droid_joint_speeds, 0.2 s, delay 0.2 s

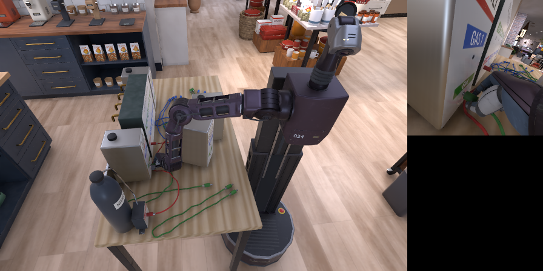R joints -25 86 -50 82 -129 61 18, 41 -641 911, -1 -47 -88, -94 -29 16, 4, tips 14 28 104, 13 51 105, 5 38 53, -8 36 47, -18 35 43. Torso joints 834. Base. Camera 715 -347 1830, -70 -4 -71, -6 100 0

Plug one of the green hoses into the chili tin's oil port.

[0.00, 0.00, 0.00, 0.03, -0.01, 0.01, 0.03, 0.89, -0.005, -0.041, 0.006, -0.003, 0.039, 0.007, 0.000, 0.000, 0.000, 0.000, 0.000, 0.000, 0.000, 0.000, 0.000, 0.000, 0.000, 0.000, 0.00]
